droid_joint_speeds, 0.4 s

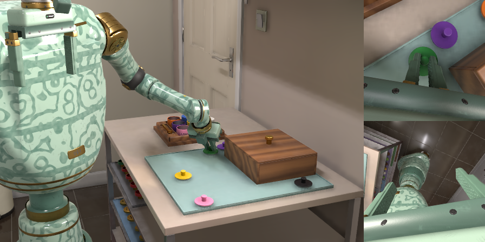R joints 129 53 -89 117 -106 133 -161, 344 -226 480, 0 0 -100, 0 -100 0, 110. L joints -31 45 14 110 46 -107 -37, 209 582 34, -9 56 -83, 99 17 1, 15. Torso joints 395. Base. Camera 1042 -780 670, -55 77 -32, 82 57 -1

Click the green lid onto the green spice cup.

[0.00, 0.00, 0.00, 0.00, 0.00, 0.00, 0.00, 0.00, -0.16, 0.05, 0.21, 0.20, 0.16, -0.12, -0.03, 0.92, 0.000, 0.000, 0.000, 0.000]
